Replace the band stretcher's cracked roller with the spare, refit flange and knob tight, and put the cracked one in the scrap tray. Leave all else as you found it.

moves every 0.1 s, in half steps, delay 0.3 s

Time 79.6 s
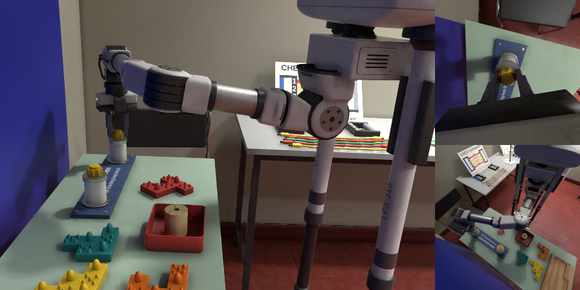C519 R431596541501600500593500537035e476543464

R500502500500612502500
R500502500502612502500
R500502500502612502500
R500502500502612502500
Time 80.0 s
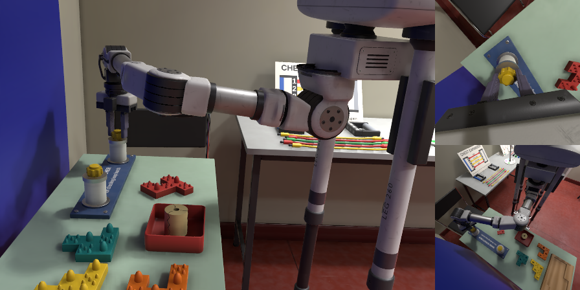C519 R431596541501600499590499457035e476544464

R500502500502612500500
R500502500502612500500
R500502500502608500500
R500502500502590500500
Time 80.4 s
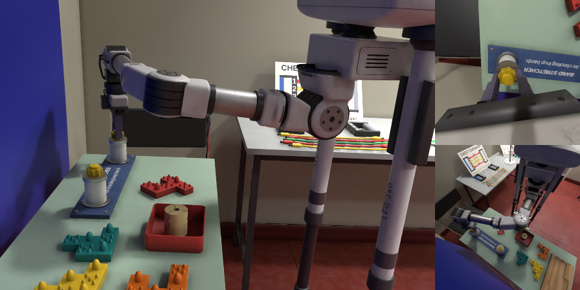C519 R431596541500600499528499404035e476545464

R500502500502568500500
R500502500502540500500
hold
hold
